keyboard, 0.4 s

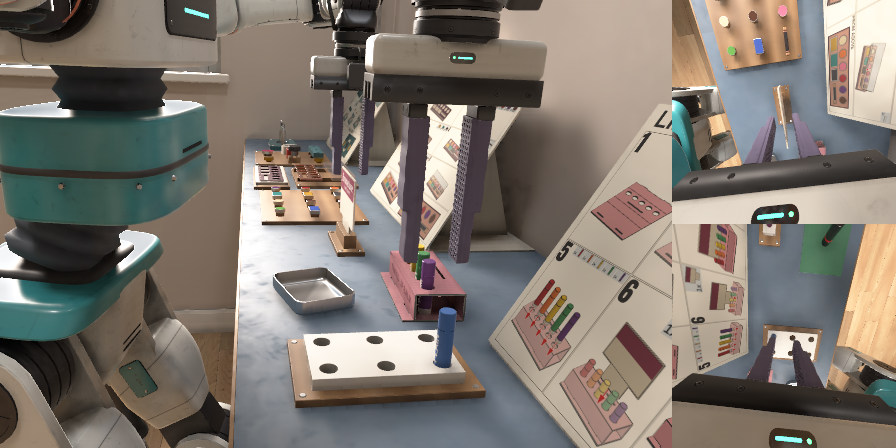R 89 146 437, 0 100 0, -100 0 -9, 32. L 29 160 861, 0 100 0, 99 0 15, 32. Base. Camera 293, 1 29 96, 100 -4 0

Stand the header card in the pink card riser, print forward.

R> s1 L> f21 s1
